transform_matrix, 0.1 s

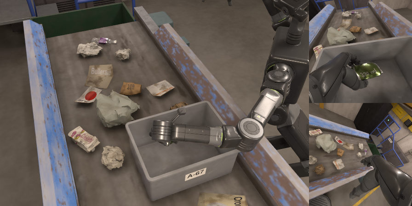R 363 68 536, 0 0 -100, 100 0 0, 96, tips 15 -12 123, 21 106 124, 4 106 125, -13 107 122, -28 104 102. L 373 555 152, -35 -31 -88, -84 52 15, 55, tips 15 -13 124, 21 -80 126, 4 -85 125, -13 -84 122, -28 -80 109. Camera 122 1269 1085, 29 -65 -70, -91 -41 -1
right matrix: 0.000 1.000 -0.003 0.363 1.000 0.000 -0.005 0.068 -0.005 -0.003 -1.000 0.536; gripper: 0.096; thumb: 0.015 -0.012 0.123; index: 0.021 0.106 0.124; middle: 0.004 0.106 0.125; ring: -0.013 0.107 0.122; little: -0.028 0.104 0.102
left matrix: -0.415 -0.839 -0.351 0.373 -0.794 0.522 -0.310 0.555 0.443 0.150 -0.884 0.152; gripper: 0.055; thumb: 0.015 -0.013 0.124; index: 0.021 -0.080 0.126; middle: 0.004 -0.085 0.125; ring: -0.013 -0.084 0.122; little: -0.028 -0.080 0.109

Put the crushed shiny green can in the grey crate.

right matrix: 0.000 1.000 -0.004 0.363 1.000 0.000 -0.004 0.067 -0.004 -0.004 -1.000 0.536
left matrix: -0.416 -0.841 -0.346 0.373 -0.798 0.521 -0.305 0.555 0.437 0.149 -0.887 0.098; gripper: 0.040; thumb: 0.014 -0.034 0.121; index: 0.020 -0.073 0.125; middle: 0.004 -0.074 0.123; ring: -0.012 -0.080 0.121; little: -0.028 -0.079 0.109
